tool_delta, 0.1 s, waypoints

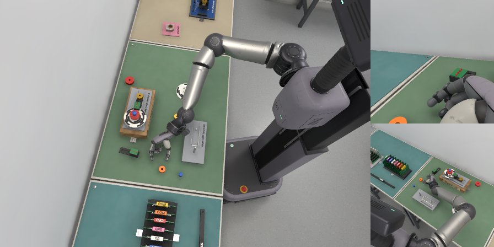R -14 1015 318, 0 57 -82, -100 0 0, 25, tips 12 13 104, 13 65 105, 5 37 63, -8 34 56. Base. Camera 1894, 8 90 42, 100 -9 0

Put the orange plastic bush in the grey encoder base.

R501500506500500500501t500499500i500500500m500501500r501500500 B500500500
